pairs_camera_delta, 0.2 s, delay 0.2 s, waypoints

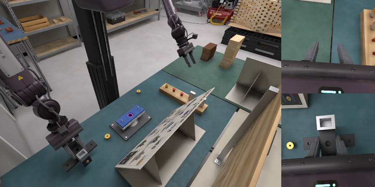R -243 228 591, 35 85 40, -65 53 -55, 34. L 326 -190 954, 47 86 19, -69 50 -52, 46. Base. Camera 1455, -2 -73 -68

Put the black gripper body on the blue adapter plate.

R: position x=+52 y=-79 z=+0 rotation rx=-0.1 ry=-0.1 rz=-0.8 grip=-34 | L: position x=+0 y=-1 z=+1 rotation rx=+0.0 ry=+0.0 rz=+0.0 | base forward=+0 left=-1 turn_left=+0.0
